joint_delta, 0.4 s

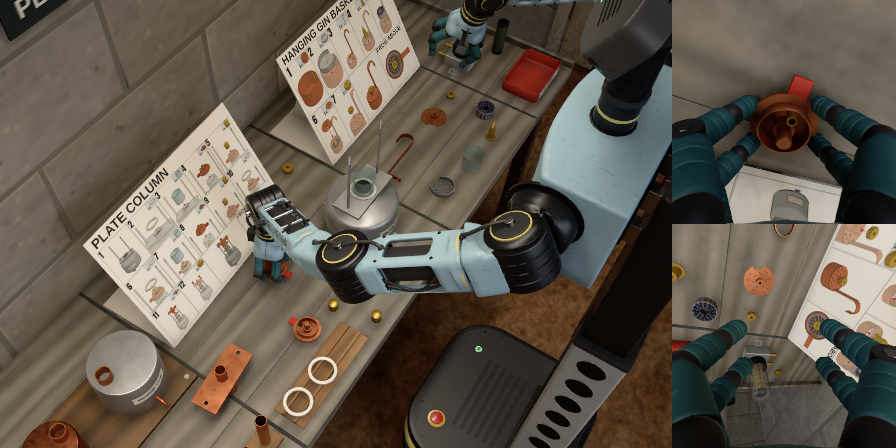R joints 49 78 -54 119 64 -78 21, 469 -351 244, 32 -9 -94, 90 34 27, 58, tips 19 -37 131, 19 37 131, -19 37 131, -19 -37 131. L joints 60 24 -87 48 75 -64 -41, 555 223 14, 0 0 -100, -37 93 0, 41, tips 19 29 130, 19 -29 131, -19 -29 131, -19 29 131. Torso joints 774. Base. Camera -19 843 1358, 32 -48 -82, -83 -56 0

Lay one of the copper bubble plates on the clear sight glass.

R500502500502500501501501t500500500i500501500m500500500r500499500 L556614507718475442526485t500490497i500518495m500518495r500482495 B500500500
